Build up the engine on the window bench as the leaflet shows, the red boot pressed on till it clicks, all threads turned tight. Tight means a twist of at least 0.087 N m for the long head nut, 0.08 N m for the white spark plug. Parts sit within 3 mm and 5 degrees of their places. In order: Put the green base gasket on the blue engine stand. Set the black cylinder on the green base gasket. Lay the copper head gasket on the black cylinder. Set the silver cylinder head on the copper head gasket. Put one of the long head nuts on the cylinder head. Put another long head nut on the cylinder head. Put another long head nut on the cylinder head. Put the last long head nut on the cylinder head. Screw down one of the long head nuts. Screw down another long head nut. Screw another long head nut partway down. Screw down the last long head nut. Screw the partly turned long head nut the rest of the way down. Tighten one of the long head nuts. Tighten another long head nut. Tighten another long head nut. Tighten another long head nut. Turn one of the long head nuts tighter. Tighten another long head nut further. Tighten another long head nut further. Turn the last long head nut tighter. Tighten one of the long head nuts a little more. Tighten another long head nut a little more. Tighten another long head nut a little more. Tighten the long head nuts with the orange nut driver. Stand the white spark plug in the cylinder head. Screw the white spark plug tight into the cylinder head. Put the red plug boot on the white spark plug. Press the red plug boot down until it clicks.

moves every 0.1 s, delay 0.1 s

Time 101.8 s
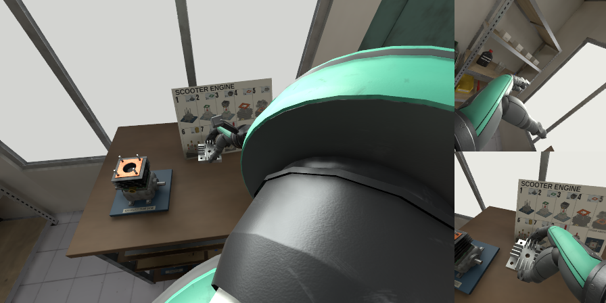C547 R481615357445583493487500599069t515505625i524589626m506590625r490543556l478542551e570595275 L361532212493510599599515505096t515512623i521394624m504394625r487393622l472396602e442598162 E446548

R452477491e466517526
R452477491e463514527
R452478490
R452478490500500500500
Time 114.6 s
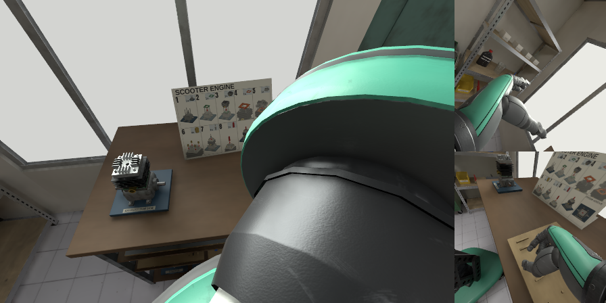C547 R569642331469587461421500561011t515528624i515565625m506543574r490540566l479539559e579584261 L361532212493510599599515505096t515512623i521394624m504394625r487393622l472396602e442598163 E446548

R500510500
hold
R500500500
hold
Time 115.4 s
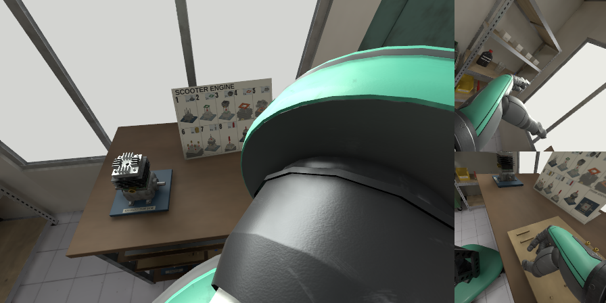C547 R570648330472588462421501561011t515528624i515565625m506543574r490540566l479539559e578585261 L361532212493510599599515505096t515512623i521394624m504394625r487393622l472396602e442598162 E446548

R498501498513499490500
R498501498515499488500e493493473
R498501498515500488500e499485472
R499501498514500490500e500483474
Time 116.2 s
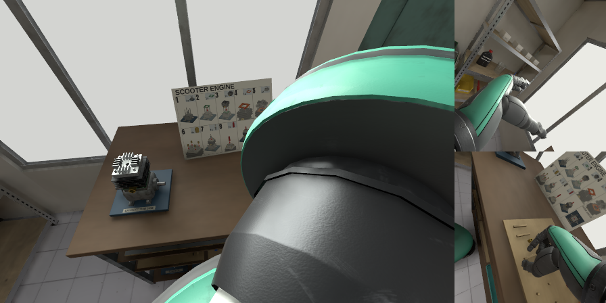C547 R570649330498600497420500561011t515528624i515565625m506543574r490540566l479539559e575577242 L361532212493510599599515505096t515512623i521394624m504394625r487393622l472396602e442598163 E446548

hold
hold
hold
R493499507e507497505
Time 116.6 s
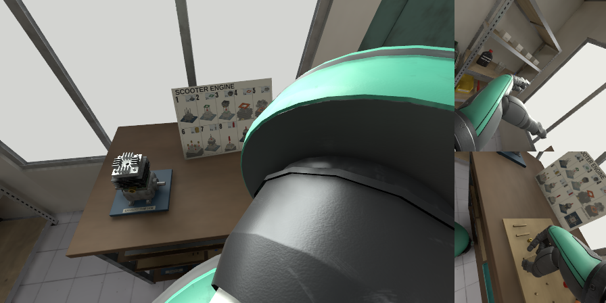C547 R570649330500600500420500561011t515528624i515565625m506543574r490540566l479539559e575576241 L361532212493510599599515505096t515512623i521394624m504394625r487393622l472396602e442598162 E446548

R485498515e514494511
R479497520e519491516
R477497520e512498516
R481498517e503506512
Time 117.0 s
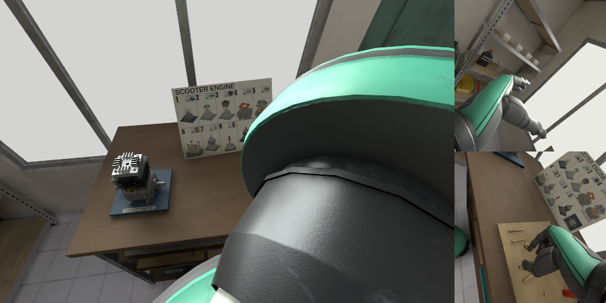C547 R565648335500600500420501561011t515528624i515565625m506543574r490540566l479539559e580574245 L361531212493510599599515505096t515512623i521394624m504394625r487393622l472396602e441598163 E446548

R487498512
R493498506
hold
hold
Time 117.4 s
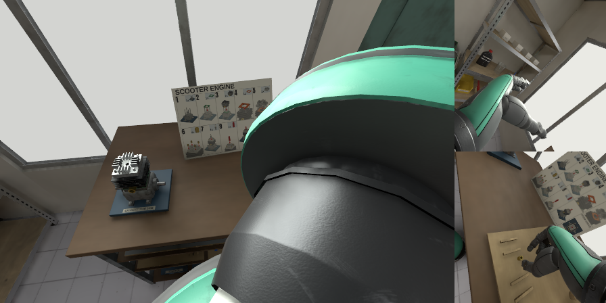C547 R559648340501600499420501561011t515528624i515565625m506543574r490540566l479539559e581575249 L361531212493510599599515505096t515512623i521394624m504394625r487393622l472396602e442598162 E446548

hold
R500501500
R500503500500499501500
R501505499
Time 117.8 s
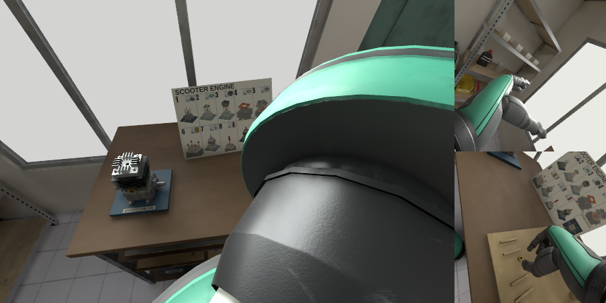C547 R558648340500600500420500560011t515528624i515565625m506543574r490540566l479539559e581576249 L361531212493510599599515505096t515512623i521394624m504394625r487393622l472396602e441598162 E446548

R501505499
R501505499
R500506500
R500506500
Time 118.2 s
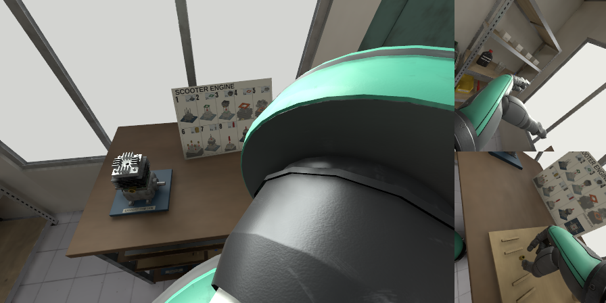C547 R559650340499600500420500560011t515528624i515565625m506543574r490540566l479539559e581576249 L361531212493510599599515505096t515512623i521394624m504394625r487393622l472396602e441598162 E446548

R500505500501500500500
R501505500
R501505500
R500504500
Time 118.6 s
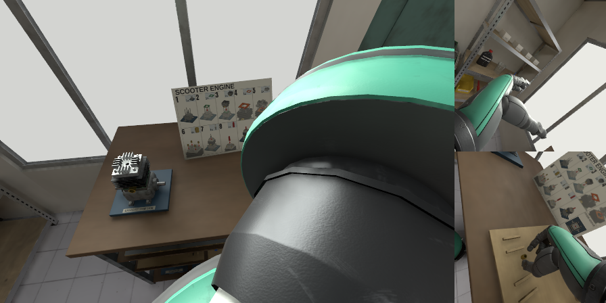C547 R559653340499600501420499560011t515528624i515565625m506543574r490540566l479539559e580577249 L361531212493510599599515505096t515512623i521394624m504394625r487393622l472396602e442598162 E446548

R499504500
R500505500
R500505500
R500504500
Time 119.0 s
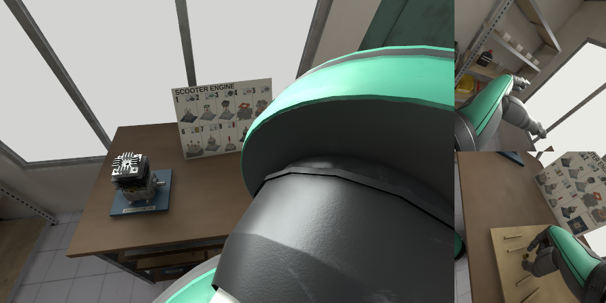C547 R559655340499600501420499560011t515528624i515565625m506543574r490540566l479539559e580578250 L361531212493510599599515505096t515512623i521394624m504394625r487393622l472396602e442598162 E446548

R500504500
R500504500
R500504500
R500500500
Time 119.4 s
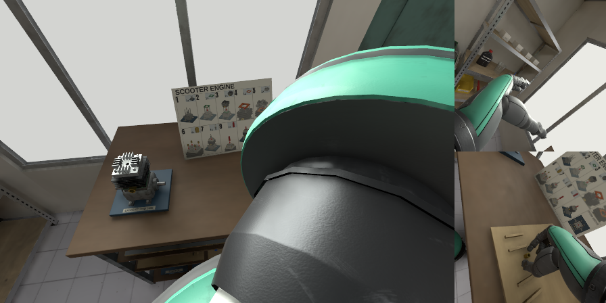C547 R559656340499600501420499560011t515528624i515565625m506543574r490540566l479539559e579579250 L361531212493510599599515505096t515512623i521394624m504394625r487393622l472396602e442598163 E446548

Rt501501500
hold
hold
Rt500501500
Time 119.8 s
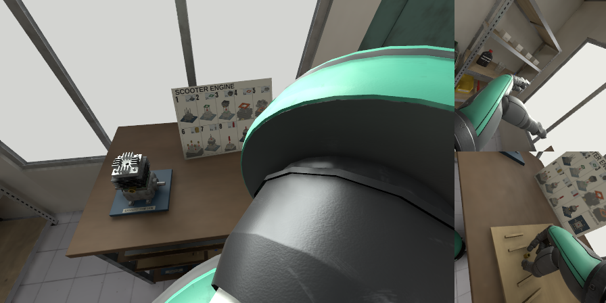C547 R559656340500600501420499560011t515528624i515565625m506543574r490540566l479539559e579579250 L361531212493510599599515505096t515512623i521394624m504394625r487393622l472396602e441598162 E446548

hold
R500499500t500505500i500496500
R500497499
R500496499t500505500i500496500
Rt500505500i501495500
Rt500504500
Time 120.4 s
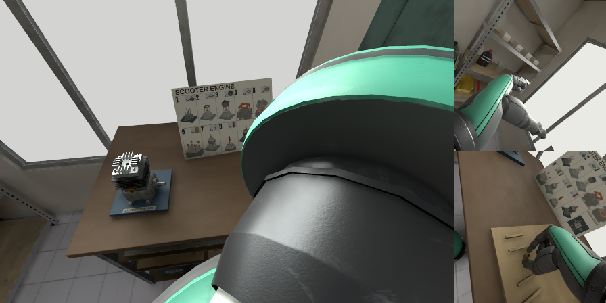C547 R559655340499600501420499560005t515533624i515561625m506543574r490540566l479539559e579578250 L361531212493510599599515505096t515512623i521394624m504394625r487393622l472396602e441598162 E446548

Rt500505500i501495500
Rt500501500i500498500
Rt500504498i500495498m500500499
Rt501509497i501491497m500500497r500500497l501501498
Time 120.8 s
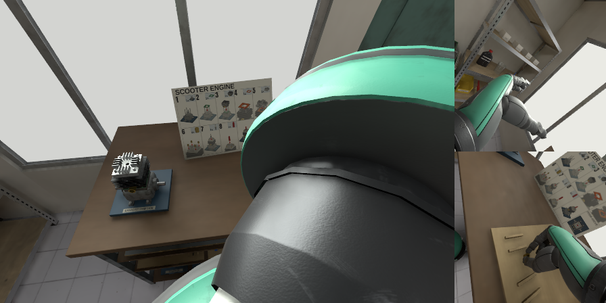C547 R559655340499600501420499560000t515536625i516558626m506543574r490540566l479539559e580578250 L361531212493510599599515505096t515512623i521394624m504394625r487393622l472396602e442598162 E446548

Rt501512496i502489496
Rm500500497l501501497
R500498500t501512496m500500497r500500497l501500497
R500493500m500500497
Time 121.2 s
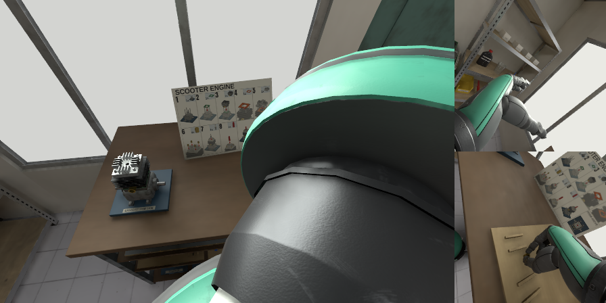C547 R559655340499600501420499560000t515536624i517557625m506544572r490540563l479540557e579578250 L361531212493510599599515505096t515512623i521394624m504394625r487393622l472396602e441598162 E446548

R500489500i501489496m500500497r500500497l500500498
R500486500m500500497r500500497l500500498
R500485500
R500486500m500500497r500501497l500501498
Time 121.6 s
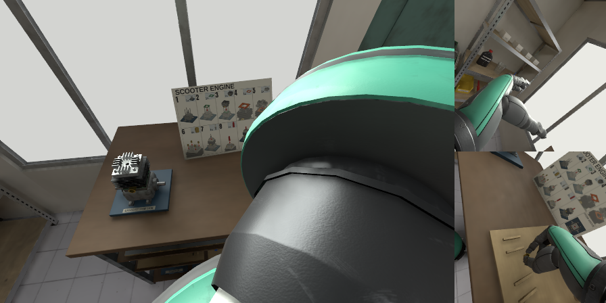C547 R559651340499600501420499560000t515537624i516557625m506544568r491540560l479540554e580577249 L361531212493510599599515505096t515512623i521394624m504394625r487393622l472396602e441598162 E446548

R500489500
R499494500m500500497l500501498
R500498500
Rm500501498r499501499l500501499
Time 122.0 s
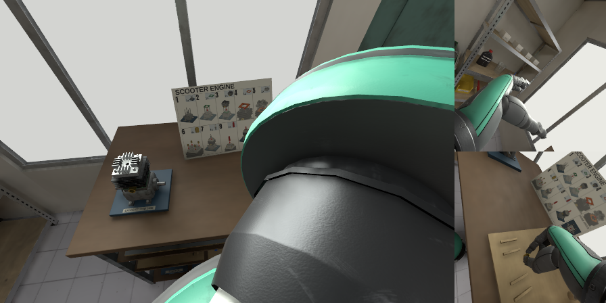C547 R559646340499600501420499560000t515537624i516557625m506544565r491541557l479541552e581575248 L361531212493510599599515505096t515512623i521394624m504394625r487393622l472396602e441598162 E446548

hold
R497497503
R492490508503500500500m500500499r500502499
R485482515506501501500
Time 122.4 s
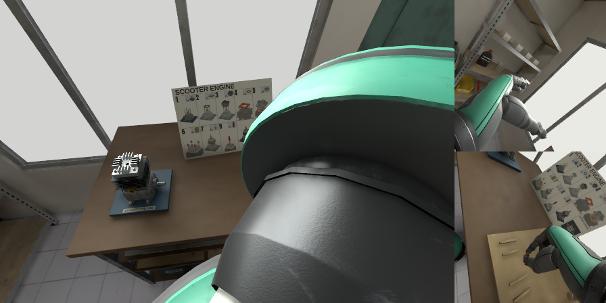C547 R558645341499600501420499560000t515537624i516557625m506545563r490542556l478542551e581575248 L361531212493510599599515505096t515512623i521394624m504394625r487393622l472396602e441598162 E446548

R479474521509501501500
R475469525510500500500
R473466527511500500500
R472465528512500501500
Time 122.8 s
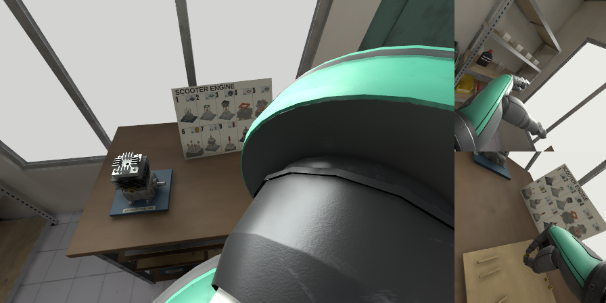C547 R549634351499599514420491560000t515537624i516557625m506545563r490543556l478542551e581576249 L361531212493510599599515505096t515512623i521394624m504394625r487393622l472396602e442598162 E446548

R471465528512500501500
R470466528512501501500
R469468527512501501500
R466470525512500501500
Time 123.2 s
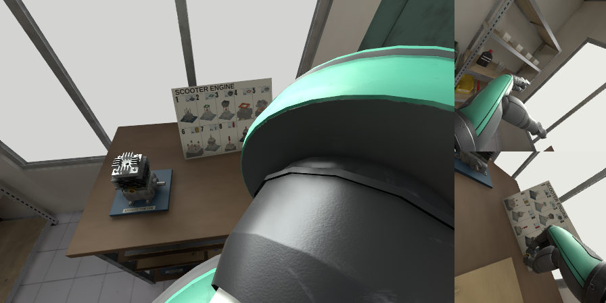C547 R536619363498595531421479558000t515537624i516557625m506545563r490543556l478542551e580580255 L361531212493510599599515505096t515512623i521394624m504394625r487393622l472396602e441598162 E446548

R462473523512500501500
R458477521510500502500
R453481519505500505500e492515532
R451486516500499507500e491514536
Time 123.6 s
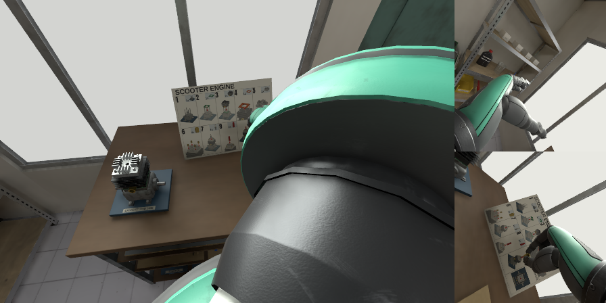C547 R519608374496589545422469554000t515537624i516557625m506545563r490543556l478542551e576588265 L361531212493510599599515505096t515512623i521394624m504394625r487393622l472396602e441598162 E446548

R450492512498499507500
R448496509498499507500
R447498506499499507500
R447499504499499506500
